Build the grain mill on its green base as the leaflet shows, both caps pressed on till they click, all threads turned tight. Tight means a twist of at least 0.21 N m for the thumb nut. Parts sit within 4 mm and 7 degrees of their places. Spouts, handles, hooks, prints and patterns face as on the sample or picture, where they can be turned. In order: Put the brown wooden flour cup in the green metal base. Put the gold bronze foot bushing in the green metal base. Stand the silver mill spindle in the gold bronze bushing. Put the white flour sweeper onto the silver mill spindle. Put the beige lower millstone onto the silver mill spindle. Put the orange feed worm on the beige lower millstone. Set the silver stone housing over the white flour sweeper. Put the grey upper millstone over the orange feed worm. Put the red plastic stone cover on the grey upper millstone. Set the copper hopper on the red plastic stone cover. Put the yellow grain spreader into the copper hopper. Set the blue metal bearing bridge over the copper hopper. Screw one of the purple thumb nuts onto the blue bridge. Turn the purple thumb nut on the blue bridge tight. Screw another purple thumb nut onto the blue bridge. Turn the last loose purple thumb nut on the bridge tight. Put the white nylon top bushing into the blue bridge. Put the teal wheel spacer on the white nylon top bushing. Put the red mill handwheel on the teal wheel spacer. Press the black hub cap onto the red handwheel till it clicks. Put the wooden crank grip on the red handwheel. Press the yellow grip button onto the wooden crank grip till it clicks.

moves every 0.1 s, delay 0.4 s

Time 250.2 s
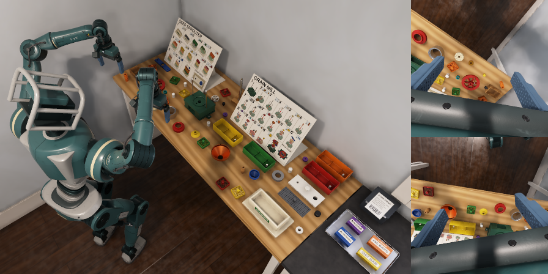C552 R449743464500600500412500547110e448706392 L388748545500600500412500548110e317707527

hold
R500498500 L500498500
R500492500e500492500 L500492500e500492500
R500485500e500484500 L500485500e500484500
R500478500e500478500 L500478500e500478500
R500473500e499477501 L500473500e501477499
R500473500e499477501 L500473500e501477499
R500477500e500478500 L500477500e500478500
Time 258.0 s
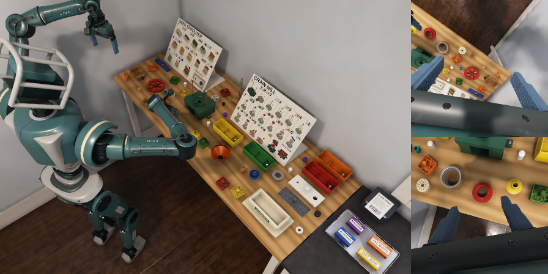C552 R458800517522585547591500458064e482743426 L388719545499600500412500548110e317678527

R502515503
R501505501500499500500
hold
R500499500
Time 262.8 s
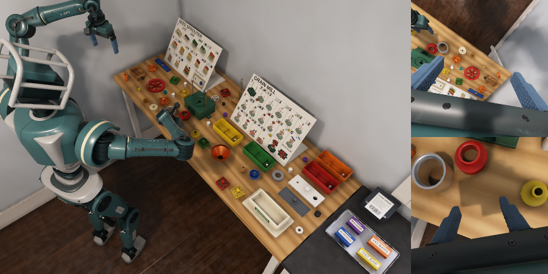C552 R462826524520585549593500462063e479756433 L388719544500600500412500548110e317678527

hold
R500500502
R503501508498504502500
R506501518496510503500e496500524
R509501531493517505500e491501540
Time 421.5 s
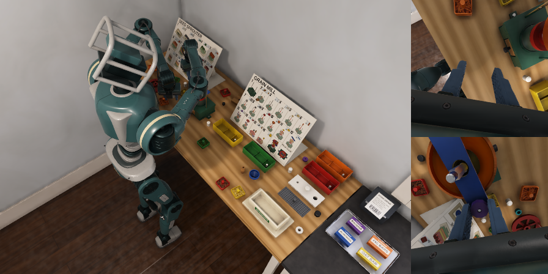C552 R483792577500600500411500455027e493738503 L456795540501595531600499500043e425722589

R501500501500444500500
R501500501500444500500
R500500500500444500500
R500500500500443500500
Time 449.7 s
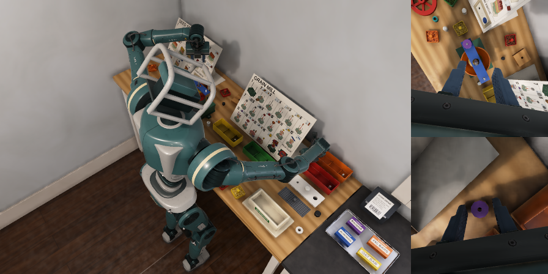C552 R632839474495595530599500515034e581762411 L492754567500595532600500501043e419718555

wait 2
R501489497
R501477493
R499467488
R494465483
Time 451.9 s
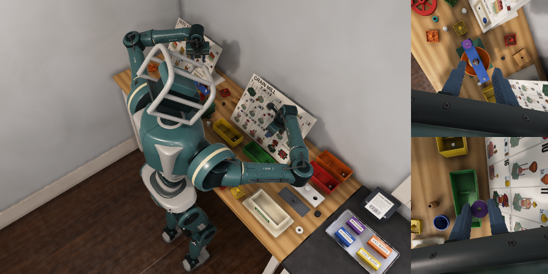C552 R576796485478596520568500574026e587745397 L492754567500595532600500501043e419718555

R451481542501475500500
R452481542500475500500
R452482541500476500500
R454482540501477500500
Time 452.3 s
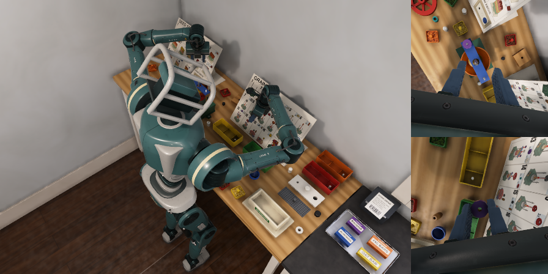C552 R556788503472595511537501593026e583743421 L492754567500595532600500501043e419718555

R462486532501481500500
R474490523501486500500
R487495513500493500500
R496498505500497500500
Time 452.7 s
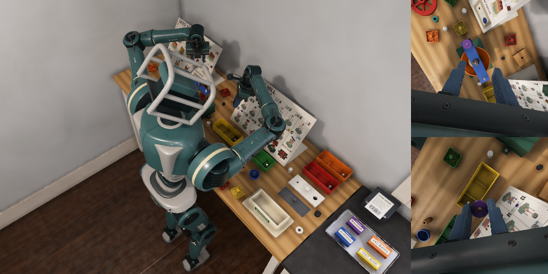C552 R536781521470595500502500600026e569738445 L492754567500595532600500501043e419718555

hold
hold
R500500500
B500503500
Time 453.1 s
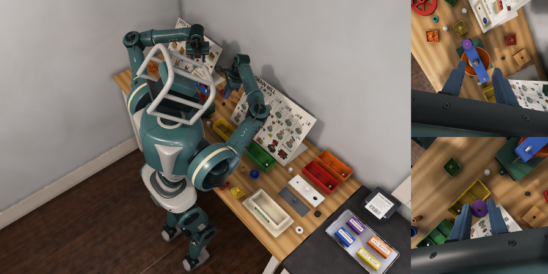C552 R526777529470595495485500599026e554734458 L492754567500595532600500501043e419718556

B500509500
B500516500
B500523500
B500528500
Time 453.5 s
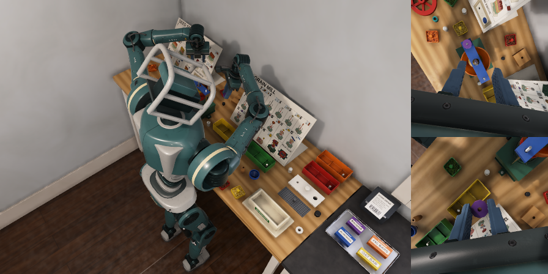C552 R526777529470595495484500599026e553734458 L492754567500595532600500501043e419718555

B500532499
B500535499
B500535500
B499534500
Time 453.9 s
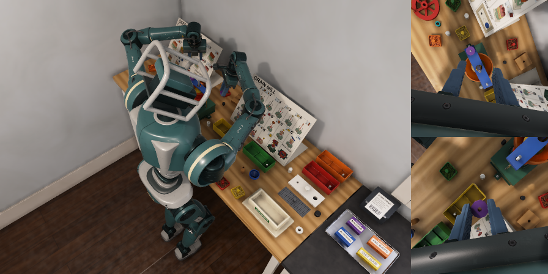C552 R522777535470595495484500599026e550734462 L488754573500595532600500501043e415718560

B499530500
B500526500
B500520500
B500513500
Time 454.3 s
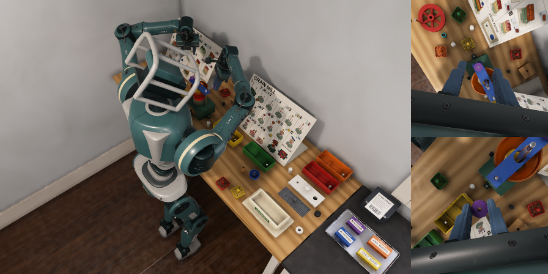C552 R512777547470595495484500599026e539734476 L477754585500595531600500501043e404718574

hold
hold
hold
hold
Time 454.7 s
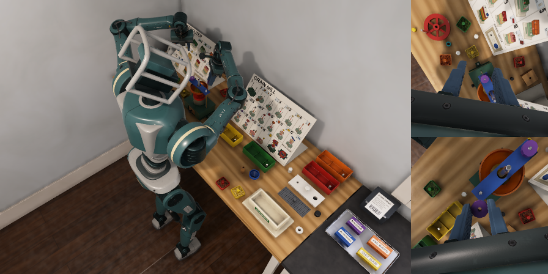C552 R506777554470595495484500599026e533734483 L472754592500595531600500501043e399718580

hold
R500508500
R501515500
R501519500
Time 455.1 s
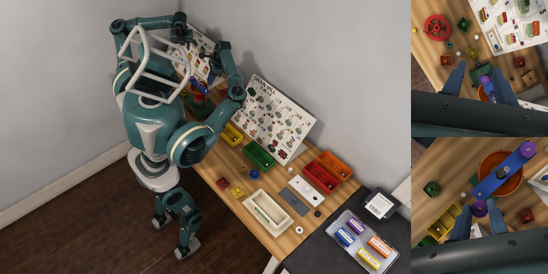C552 R506777554470595495484500599026e533734483 L472754592500595532600500501043e399718580

R500516500
R499510500
hold
hold
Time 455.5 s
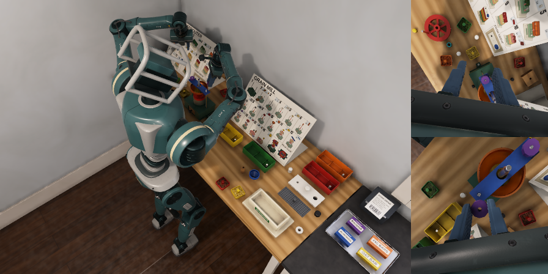C552 R506782554470595495484500599026e533736483 L472754592500595532600500501043e399718580

hold
R493501498500501500500
R486502497
R487504497
R493506499
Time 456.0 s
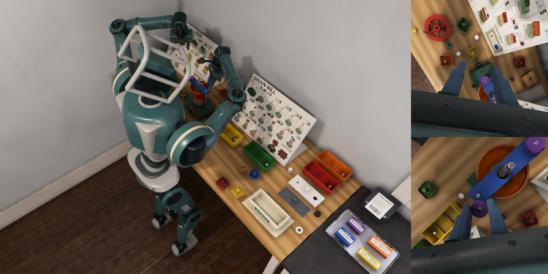C552 R506785554470595495485500599026e533738483 L472754592500595532600500501043e399718580

R498505500
R499502500
hold
hold
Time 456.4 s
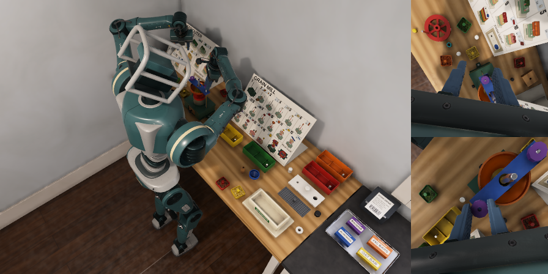C552 R502785553470595496485500599026e534739482 L472754592500595532600500501043e399718580

R500501500
R501502500
R501504499
R500504500
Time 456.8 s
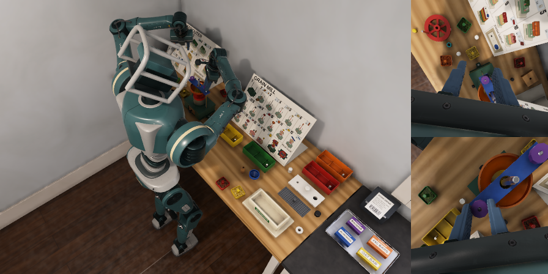C552 R501787553470595496485500599026e533739482 L472754592500595532600500501043e399718580

R500504500
R500503500
R500502500
hold
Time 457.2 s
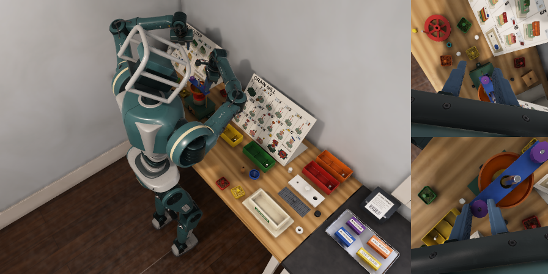C552 R502788553470595496485500599026e534740482 L472754592500595532600500501043e399718580

hold
R500503500
R500506500
R500505500
R500502500500500500510
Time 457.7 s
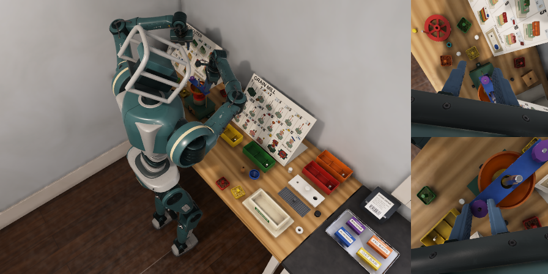C552 R502789553470595496485500599026e534740482 L472754592500595532600500501043e399718580

hold
hold
hold
R500500500500499499500
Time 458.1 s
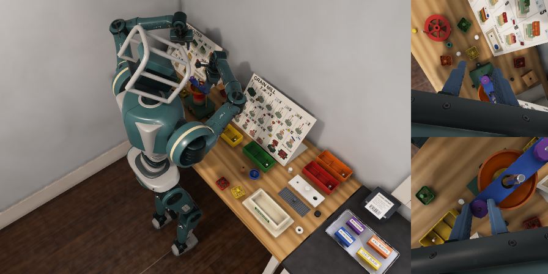C552 R502791553470595496486500599027e534741482 L472754592500595532600500501043e399718580

R500501500502492496500
R501501499504484493500
R501501499505479491500
R502501500505477490500
R501501501505476489500
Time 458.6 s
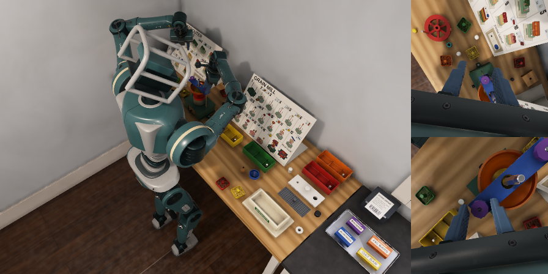C552 R502790553470595496485500599036e533741482 L472754592500595532600500501043e399718580

R501501501505477489500
R501500501505479490500
R501500500504482492500
R500500500502489495500
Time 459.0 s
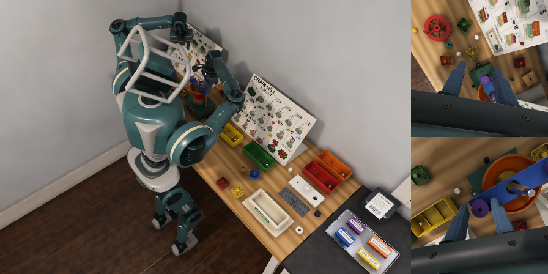C552 R502791553485599496455497589036e532738484 L472754592500595532600500501043e399718580

hold
R500500500500499500500
hold
hold
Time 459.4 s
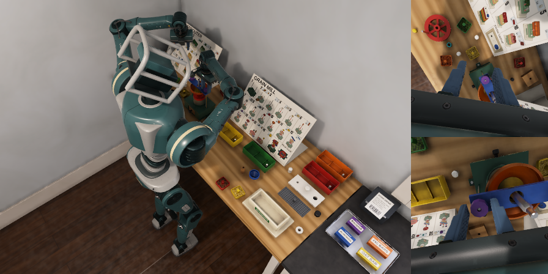C552 R502791553498600499433499574036e531736484 L472754592500595532600500501043e399718580

hold
R500500500500500500464
hold
hold
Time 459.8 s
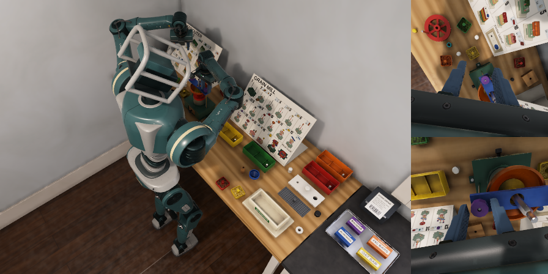C552 R502791553500600500430500571036e531736484 L472754592500595532600500501043e399718580

hold
hold
hold
R500501500
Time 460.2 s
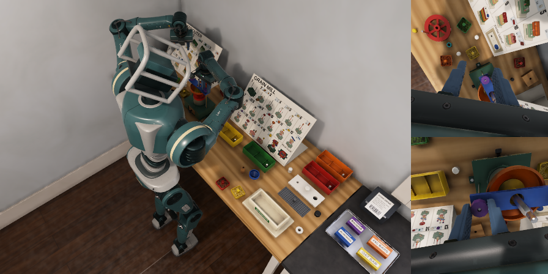C552 R502791553500600500430500571026e531736484 L472754592500595532600500501043e399718580

R500502500500504500500
R500502500500522500500
R500502500500542500500
R500502500500554500500
R500502500500556500500
R500502500500556500500
R501502500501556500500
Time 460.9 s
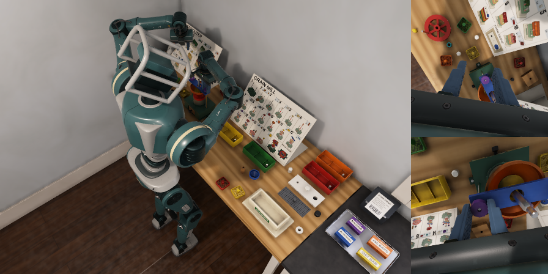C552 R502791553500600500453500589026e531736484 L472754592500595532600500501043e399718580

R501502500501556500500
R500502500500556500500
R500502500500556500500
R500502500500556500500
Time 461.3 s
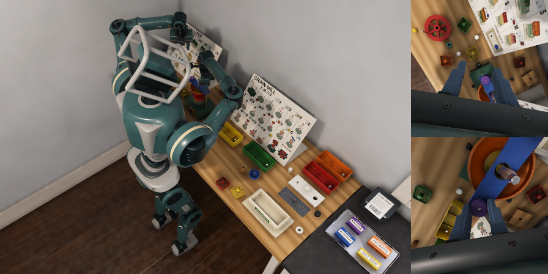C552 R502791553500600500521500598026e531736484 L472754592500595532600500501043e399718581

R500502500500556500500
R500502500500556500500
R500502500500556500500
R500502500500556500500
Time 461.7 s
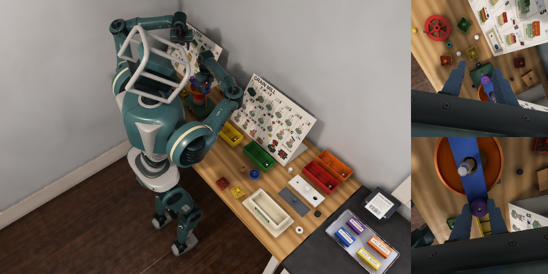C552 R502791553500600500589500546026e531736484 L472754592500595532600500501043e399718580

R500502500500557500500
R500502500500557500500
R500502500500556500500e500504500
R500502500500556500500
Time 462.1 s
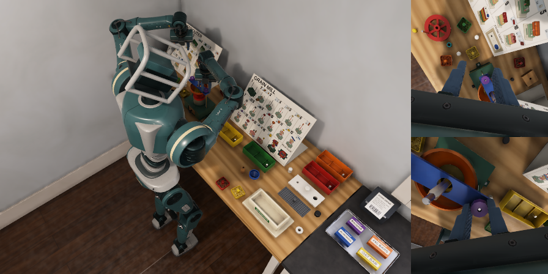C552 R502791553500600500598500479026e531736484 L472754592500595532600500501043e399718580

R500502500500556500500
R500502500501556500500
R500502500501556500500
R500502500500556500500
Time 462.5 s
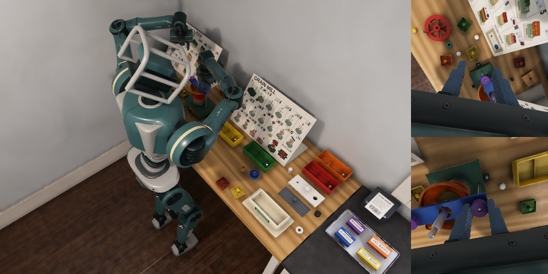C552 R502791553500600500553500415026e531736484 L472754592500595532600500501043e399718580

R500502500500556500500
R500502500500553500500
R500502500500534500500
R500502500500514500500
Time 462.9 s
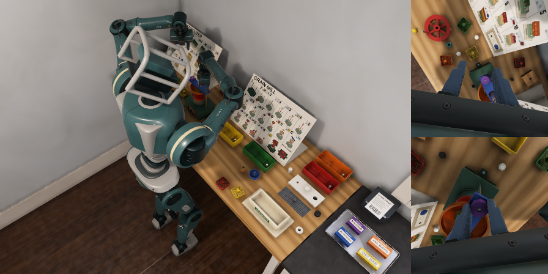C552 R502792553500600500468500405026e531736484 L472754592500595532600500501043e399718580

hold
hold
R500502500500478500510
R500502500500455500500
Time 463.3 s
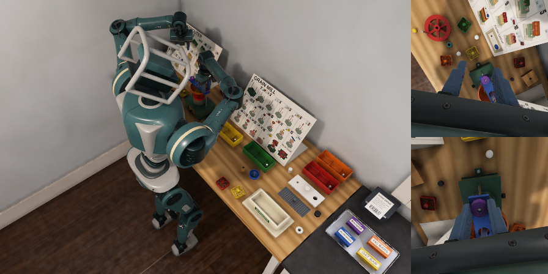C552 R502792553500600500427500432026e531736484 L472754592500595532600500501043e399718580

R500502500500444500500
R500500500500444500500
R500500500500444500500
R500500500500443500500
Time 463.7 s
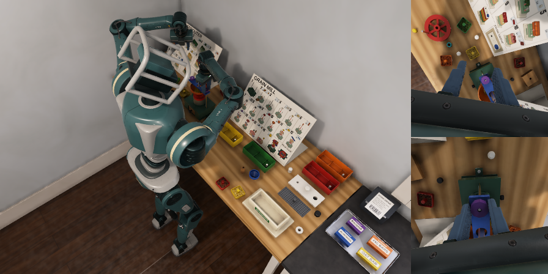C552 R502792553500600500441500419033e531736484 L472754592500595532600500501043e399718580

R500500500500443500500
R500500500500443500500
R500500500500444500500
R500500500500444500500
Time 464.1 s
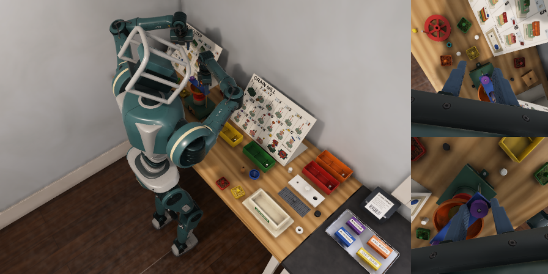C552 R502792553500600500517500401036e531736484 L472754592500595532600500501043e399718580

R500500501500443500500
R500500500500443500500
R500500500500444500500
R500500500500444500500
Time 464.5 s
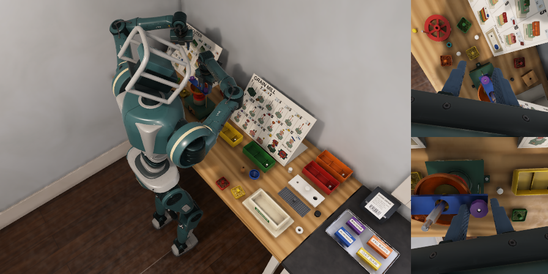C552 R502792553500600500588500453036e531736484 L472754592500595532600500501043e399718580

R500500500500443500500
R500500500500443500500
R500499500500444500500
R500499500500444500500
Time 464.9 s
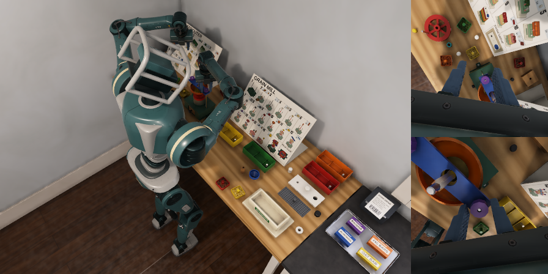C552 R502792553500600500598500522036e531736484 L472754592500595532600500501043e399718580

R500500500500443500500
R500500500500443500500
R500500500500444500500
R500500500500444500500
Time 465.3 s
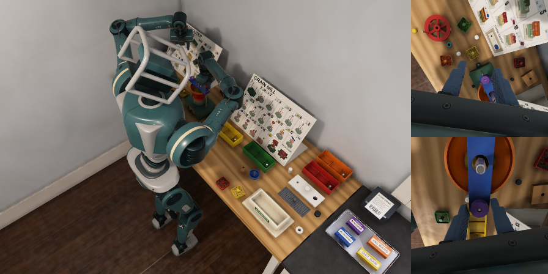C552 R502792553500600500552500585036e531736484 L472754592500595532600500501043e399718580

R500500500500443500500
R500500500500443500500
R500500500500443500500
R500500500500444499500
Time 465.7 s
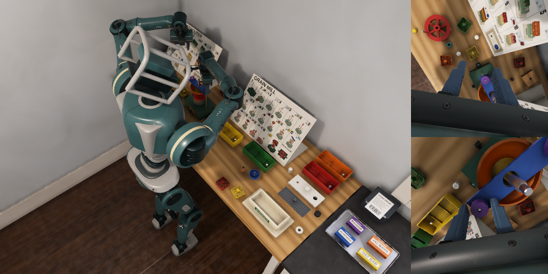C552 R502792553500600500465500593036e531736484 L472754592500595532600500501043e399718580

R500500500500444499500
R500500500499447500464
R500500500499466500500
R500500500500490500500
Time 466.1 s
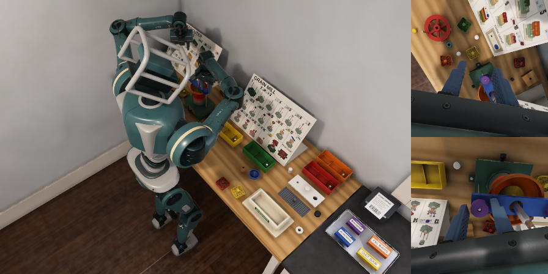C552 R502792553499600500412499547036e531736484 L472754592500595532600500501043e399718580

R500500500500520500500
R500500500500543500500
R500500500500555500500
R500500500500557500500
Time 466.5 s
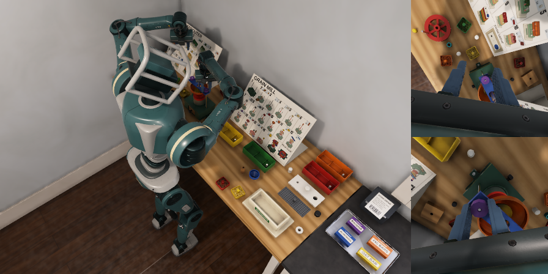C552 R502792553500600500400500491026e531736484 L472754592500595532600500501043e399718580

R500500500500556500500
R500500500500556500500
R500500500500557500500e500503500 Le500500501
R500500500500557500500
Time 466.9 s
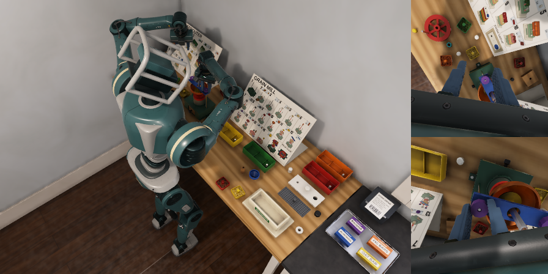C552 R502792553499600500417500556026e531736484 L472754592500595532600500501043e399718580

R500500500500557500500
R500500500500556500500
R500500500500556500500
R500500500500557500500
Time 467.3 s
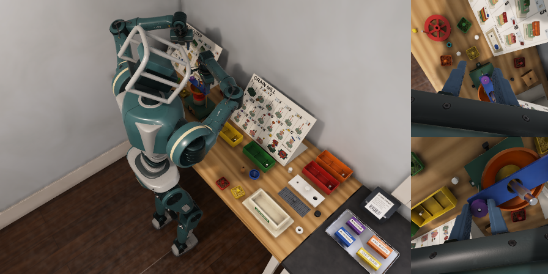C552 R502792553499600500474500596026e531736484 L472754592500595531600500501043e399718581

R500500500500557500500
R500500500500557500500
R500500500500557500500
R500500500500556500500
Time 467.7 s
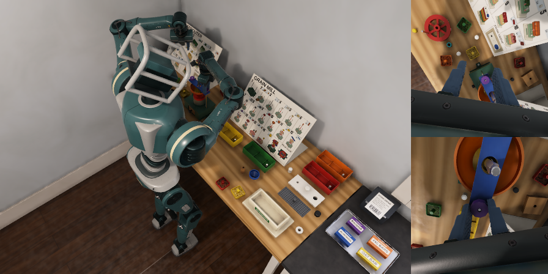C552 R502792553499600500560500580026e531736484 L472754592500595532600500501043e399718581

R500500500500556500500
R500500500500557500500
R500500500500557500500
R500501500500557500500
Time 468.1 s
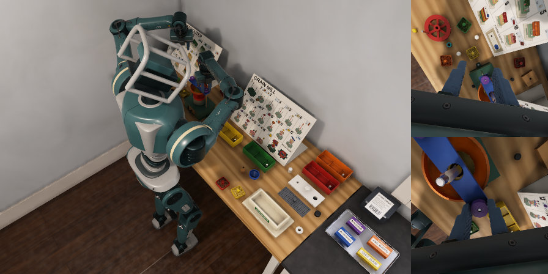C552 R502792553500600500598501522026e531736484 L472754592500595532600500501043e399718581

R500501500500556500500
R500501500500556500500
R500501500500557500500
R500501500500557500500
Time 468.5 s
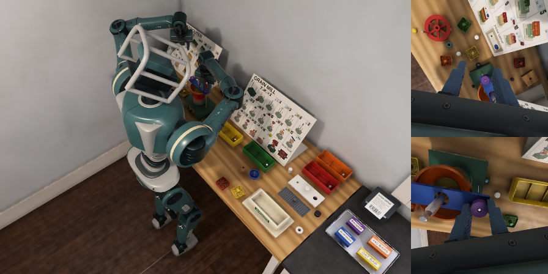C552 R502792553500600500583500445026e531736484 L472754592500595532600500501043e399718581

R500501500500557500500
R500501500500556500500
R500501500500556500500e500503500
R500501500500553500500 Le499498499
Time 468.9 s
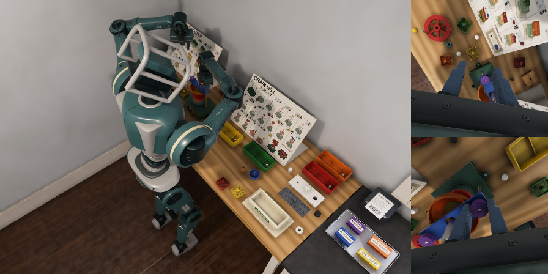C552 R502792553500600500518500402026e531736484 L472754592500595532600500501043e399718581

R500501500500535500500
hold
hold
hold
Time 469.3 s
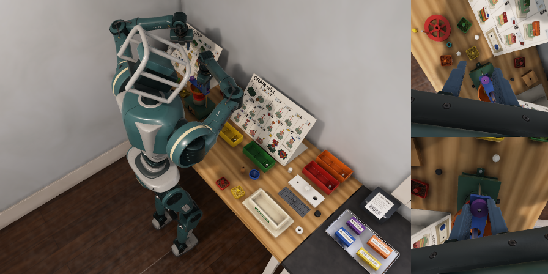C552 R502792553500600500435499424026e531736484 L472754592500595532600500501043e399718581

R500501500500478500510
R500501500500455500500
R500500500500444500500
R500499500500443500500
